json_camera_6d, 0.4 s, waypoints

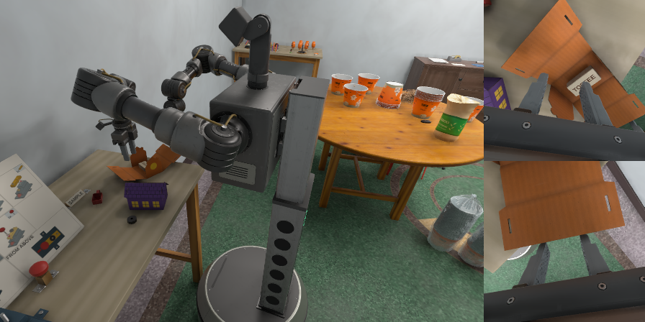R -313 -55 1307, -10 87 48, -74 -38 55, 44. L -459 -28 1136, 0 84 55, 14 -54 83, 46. Base. Camera 712, 4 -84 -54
{"right": {"position": [-0.313, -0.055, 1.307], "rotation": [-0.667, 0.298, -0.683, -0.739, -0.383, 0.554], "gripper": 0.044}, "left": {"position": [-0.459, -0.028, 1.136], "rotation": [-0.990, -0.081, 0.117, 0.142, -0.540, 0.829], "gripper": 0.046}, "base": [0.000, 0.000, 0.000]}

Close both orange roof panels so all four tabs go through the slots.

{"right": {"position": [-0.313, -0.055, 1.307], "rotation": [-0.667, 0.298, -0.683, -0.739, -0.384, 0.554], "gripper": 0.044}, "left": {"position": [-0.492, -0.005, 1.103], "rotation": [-0.934, 0.214, -0.285, -0.356, -0.528, 0.771], "gripper": 0.046}, "base": [0.000, 0.000, 0.000]}
